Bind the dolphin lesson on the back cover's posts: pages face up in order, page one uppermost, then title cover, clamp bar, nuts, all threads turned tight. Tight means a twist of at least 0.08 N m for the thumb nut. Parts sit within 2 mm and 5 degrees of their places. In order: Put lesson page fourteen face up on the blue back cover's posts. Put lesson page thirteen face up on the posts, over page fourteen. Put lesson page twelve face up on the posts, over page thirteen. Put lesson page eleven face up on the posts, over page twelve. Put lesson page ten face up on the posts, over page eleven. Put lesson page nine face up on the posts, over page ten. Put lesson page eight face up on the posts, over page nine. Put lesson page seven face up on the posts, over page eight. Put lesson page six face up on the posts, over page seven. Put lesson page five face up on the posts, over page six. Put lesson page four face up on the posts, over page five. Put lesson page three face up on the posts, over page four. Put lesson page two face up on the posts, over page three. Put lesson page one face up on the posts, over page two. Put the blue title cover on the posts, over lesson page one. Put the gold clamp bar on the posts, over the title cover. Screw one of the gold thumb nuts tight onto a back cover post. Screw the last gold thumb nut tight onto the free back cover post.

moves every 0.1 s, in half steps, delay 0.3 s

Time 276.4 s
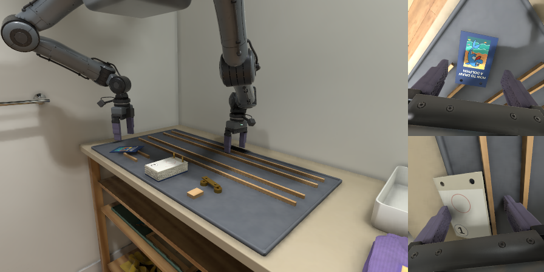C515 R533587506497600497429496430094e521499427 L414572502500600500522500598094e351475461

hold
R497500497
R497498497
R498494499
R500490500
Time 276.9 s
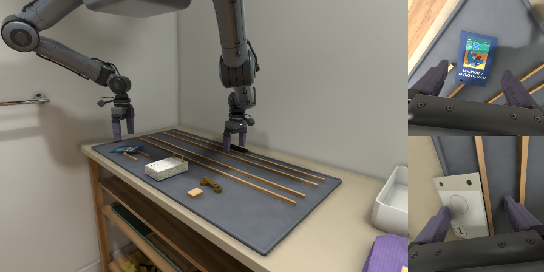C515 R533587506497600497429496430094e521500426 L414572502500600500522500598094e351475461

R502478501
R504464501
R518456498503500499500
R534456496503498497500
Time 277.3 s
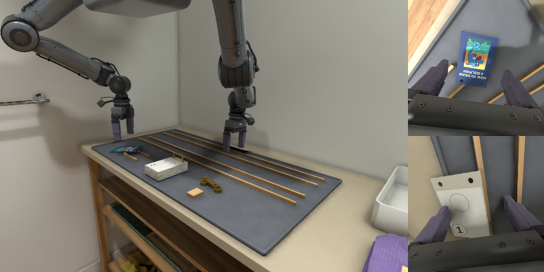C515 R533584506496600497429495430094e520500425 L413572502500600500522500598094e351475461

R543460493504498495500
R541468494504498495500
R523484496
hold
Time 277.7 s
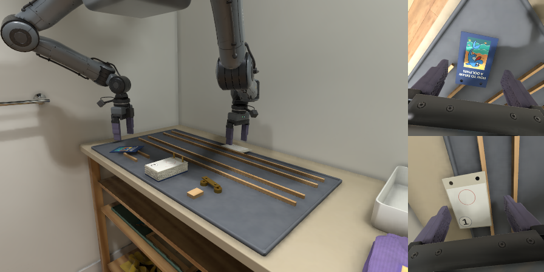C515 R539575505499600499429499429094e520501422 L413572502500600500522500598094e351475461

hold
hold
R498514499497502503500
R494530498493502506500
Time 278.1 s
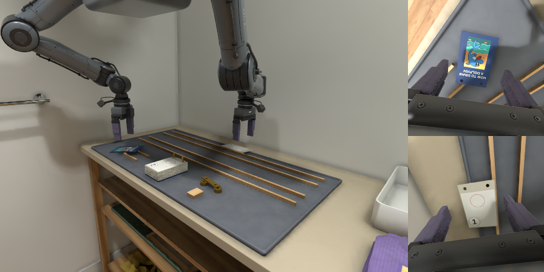C515 R542573504500600500430500429094e521501422 L413572502500600500522500598094e351475461

R495540496493500508500
R495542496493500508500
R495538496493502506500
R497530497
